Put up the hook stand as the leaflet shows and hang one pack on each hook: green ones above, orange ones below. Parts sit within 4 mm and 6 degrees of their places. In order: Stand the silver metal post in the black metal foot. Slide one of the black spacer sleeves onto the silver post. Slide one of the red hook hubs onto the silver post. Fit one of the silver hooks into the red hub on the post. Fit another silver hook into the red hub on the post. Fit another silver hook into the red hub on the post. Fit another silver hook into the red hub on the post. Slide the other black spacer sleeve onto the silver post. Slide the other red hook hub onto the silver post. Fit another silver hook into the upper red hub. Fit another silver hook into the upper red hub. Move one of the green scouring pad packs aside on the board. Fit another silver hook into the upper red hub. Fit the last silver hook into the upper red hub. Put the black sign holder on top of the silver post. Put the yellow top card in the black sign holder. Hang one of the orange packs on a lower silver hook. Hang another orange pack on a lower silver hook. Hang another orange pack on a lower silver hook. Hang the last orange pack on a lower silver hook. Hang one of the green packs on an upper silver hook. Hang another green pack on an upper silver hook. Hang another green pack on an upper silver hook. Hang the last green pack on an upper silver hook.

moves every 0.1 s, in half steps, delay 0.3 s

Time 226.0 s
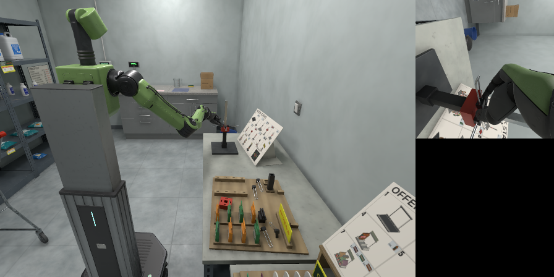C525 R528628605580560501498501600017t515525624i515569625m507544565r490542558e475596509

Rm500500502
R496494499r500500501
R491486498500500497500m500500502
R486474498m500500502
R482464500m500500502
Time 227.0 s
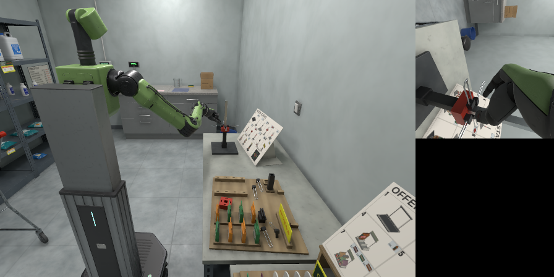C525 R524621605581559501498500600019t515523624i515570625m506543574r490540566e477595508

hold
R500500500500500500500
R500500500
hold
Rt500498501i500502501m500500502
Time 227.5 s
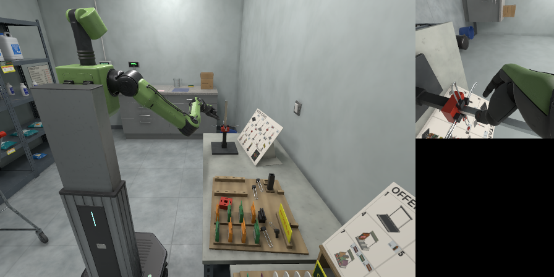C525 R521615604582558500499500600019t515523624i515570625m506543574r490540566e478594508

Rt500490502i501511502m499501513
Rt500478502i502522501m498512534
Rt500471499i505529499m497540547
Rt501474496i507523497m499555536
Rt501484496i507514497m502550517
Rm503529502
Rt500497500m502512500
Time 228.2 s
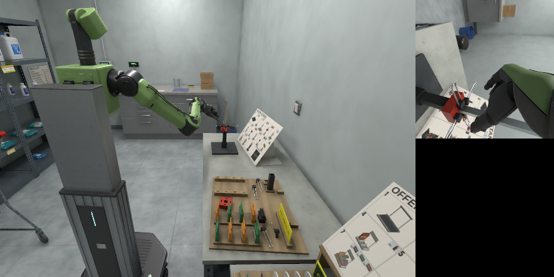C525 R521615604582558500499500600068t515499626i518597627m504565617r490540566e478594508

hold
hold
hold
hold
hold
hold
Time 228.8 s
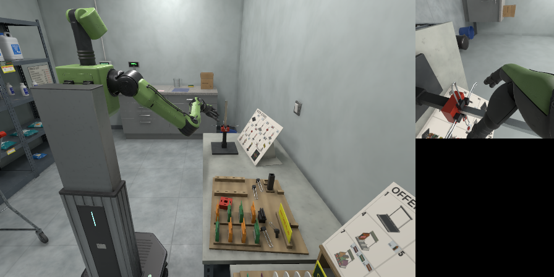C525 R521615604582558500499500600096t515488623i524604625m506606625r490540566e478594508

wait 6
R501476508500502497500t500509502i500496501m500496500
R504448517501504496500t500517502i500488501m500488500
R508424522500506494500i500489500m500488500
R508408522498508493500t500511500m500488500
R507398519498508493500t499509499i500493499m500488500
R507398514498506493500t499510500i500489500m500488500
R504396508500506494500t500505500i500489500m500490500
